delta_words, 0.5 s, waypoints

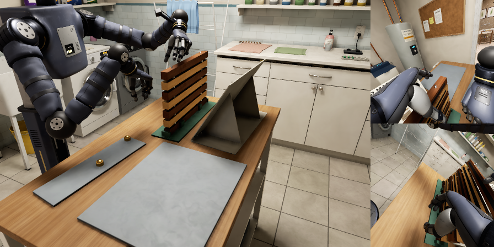R -193 401 1032, 0 100 1, 55 -1 83, 38, tips 15 20 124, 23 73 126, 6 74 125, -10 40 66, -22 39 59. L -57 246 1033, -33 85 -41, -42 26 87, 96, tips 15 12 123, 24 -104 125, 6 -106 125, -10 -40 66, -22 -39 59. Base. Camera 550, -1 46 89, 100 1 0

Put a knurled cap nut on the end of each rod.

R left 11 down 7 near 27 ccw 2 close 1t500500500i500501500m500500500r500501499l500500500 L left 35 up 13 away 30 tipaway 3 tipright 2 close 25t500480501i500512500m500515500r500500499l500500500 B500500500
